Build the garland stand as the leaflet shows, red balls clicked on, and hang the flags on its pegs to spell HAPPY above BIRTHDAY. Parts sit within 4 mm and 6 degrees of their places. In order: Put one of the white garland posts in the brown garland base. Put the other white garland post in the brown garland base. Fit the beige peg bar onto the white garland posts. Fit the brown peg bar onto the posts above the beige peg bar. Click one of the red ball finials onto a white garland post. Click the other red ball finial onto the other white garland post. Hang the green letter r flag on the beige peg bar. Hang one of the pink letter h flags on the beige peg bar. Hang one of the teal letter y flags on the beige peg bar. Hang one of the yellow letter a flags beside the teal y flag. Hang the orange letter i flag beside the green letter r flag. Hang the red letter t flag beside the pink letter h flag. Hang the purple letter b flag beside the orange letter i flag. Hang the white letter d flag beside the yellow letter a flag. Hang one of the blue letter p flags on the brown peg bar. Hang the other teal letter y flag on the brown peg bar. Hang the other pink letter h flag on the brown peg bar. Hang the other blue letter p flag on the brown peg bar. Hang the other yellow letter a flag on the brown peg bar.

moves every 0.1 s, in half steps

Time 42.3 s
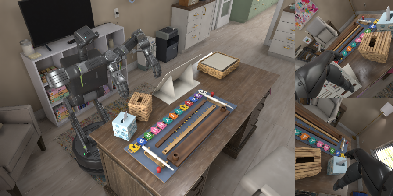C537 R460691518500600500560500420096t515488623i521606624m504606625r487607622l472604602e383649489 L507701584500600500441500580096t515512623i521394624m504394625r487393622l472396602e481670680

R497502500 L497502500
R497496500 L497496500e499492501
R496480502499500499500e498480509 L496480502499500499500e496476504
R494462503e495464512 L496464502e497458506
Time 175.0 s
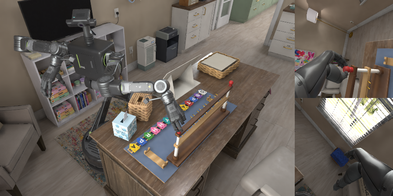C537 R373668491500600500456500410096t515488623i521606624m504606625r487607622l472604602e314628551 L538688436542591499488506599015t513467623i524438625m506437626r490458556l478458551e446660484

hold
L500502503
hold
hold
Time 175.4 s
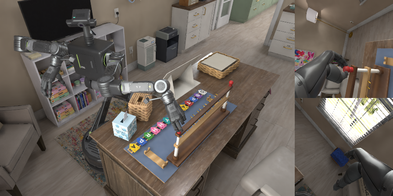C537 R373668491500600501456500410096t515488623i521606624m504606625r487607622l472604602e314628552 L538688436542591500488506599015t513467623i524438625m506437626r490458556l478458551e446659484

L499500504
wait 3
Lt503477491i498511496m499514494r500499500
Lt501489497i499505499m500506498
L499500501t500501500i500499500m500499500r500501500
Lt500501500r500501500
Lt500501500i500498500m500498500
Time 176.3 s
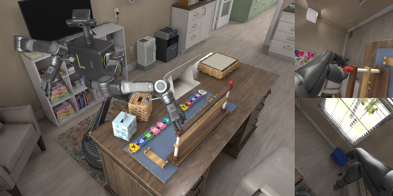C537 R373668491500600501456500410096t515488623i521606624m504606625r487607622l472604602e314628552 L538688436542591500488506599019t513470624i524436625m506435626r490458556l478458551e446659484

Lt500501500i500498500m500498500
Lt500503500i500496500m500496500
Lt501509500i500493500m500494499r500500503l500502504
Lt502507500r500501504l500501503
Lr500501507l501502505
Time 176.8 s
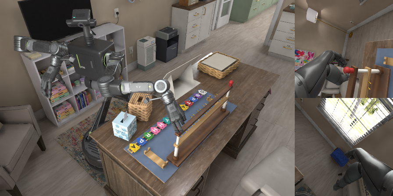C537 R373668491500600501456500410096t515488623i521606624m504606625r487607622l472604602e314628552 L538688436542591500488506599030t513475624i524431625m506430626r490458558l478460553e446659484

Lr500501505l501501503
L499508504t500500501r500501505
L499516507501500501500r500500502l500500502
Lr500500502
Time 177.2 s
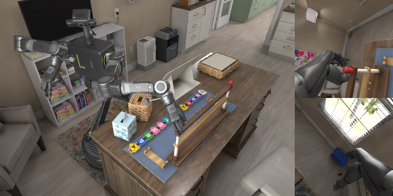C537 R373668491500600501456500410096t515488623i521606624m504606625r487607622l472604602e314628552 L538690436542591500488505599034t515478624i524429625m506428625r490460565l479461557e446660484

L497500506l500500502
L496490504499500499500
L496486504l501500502
L496476504499500499500
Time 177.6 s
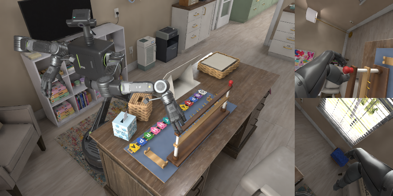C537 R373668491500600501456500410096t515488623i521606624m504606625r487607622l472604602e314628552 L537689437542591500488506599034t515477625i524429625m506428625r490460566l478461559e445659484

L495464506
L484456518
L469454531
L451468547
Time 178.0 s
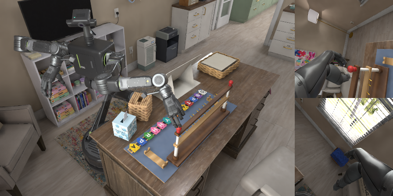C537 R373669491500600501456500410096t515488623i521606624m504606625r487607622l472604602e314628552 L535681439542591500488506599034t515477625i524429625m506428625r490460566l479461560e442655485

L439486560
L440500559
L448504550
L463504537
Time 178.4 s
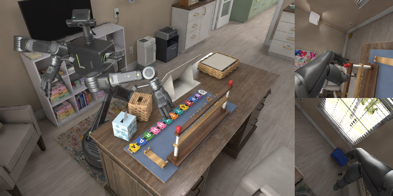C537 R373669491500600501456500410096t515488623i521606624m504606625r487607622l472604602e314628552 L522678451543590499488507599034t515477625i524429625m506428625r490460566l479461560e429654488

L477504525
L489502515
hold
hold
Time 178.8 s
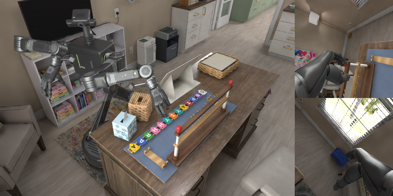C537 R373669491500600501456500410096t515488623i521606624m504606625r487607622l472604602e314628551 L519679454542591500488506599034t515477625i524429625m506428625r490460566l479461560e426654489

L497500503
Lt500502500i499497501m500502499
Lt500511501i498488502m499513492
Lt500523501i496477501m499522476
Lt501528499i496472498m500525461
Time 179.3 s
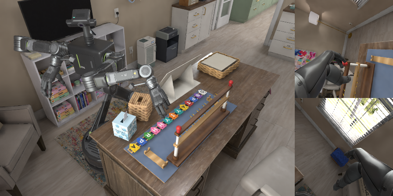C537 R373669491500600501456500410096t515488623i521606624m504606625r487607622l472604602e314628552 L519679454542591500488506599040t514484626i523420627m506437620r490460566l479461560e426654489

Lt501524497i497481497m499514462
Li497488497m500505479
Li496496498m501501490
Li496498499m501500495
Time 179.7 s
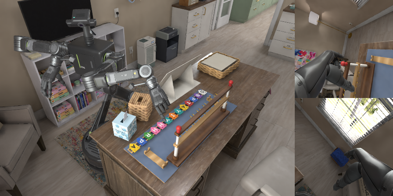C537 R373669491500600501456500410096t515488623i521606624m504606625r487607622l472604602e314628552 L519679454542591500488506599071t515512623i518395624m505457578r490460566l479461560e426654489

hold
hold
L496518510502506504500t500499500i500505501e508504497
L491538519503514508500t500494501i500513502e511500497
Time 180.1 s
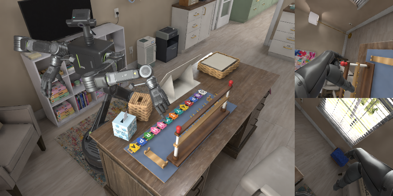C537 R373668491500600501456500410096t515488623i521606624m504606625r487607622l472604602e314628552 L519679454542591500489506599072t515512623i515394624m506456574r490460566l479461560e426655489

L484562529506522514500t500489501i500517501e515500495
L477580536508530518500t500485501i500514501
L473596544509536522500t500487500i500512500
L474604546510540525500t500488500i500506500
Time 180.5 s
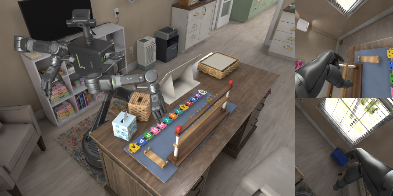C537 R373669491500600501456500410096t515488623i521606624m504606625r487607622l472604602e314628551 L514696461530595497510500600046t516496624i515415626m506456574r490460566l479461560e430656487

L472608548511540526500t500488500i500504500
L472610548511540526500t500495500i500504500
L471608546512540525500t500496500e559508492
L472606545512540525500t500499500e562488495
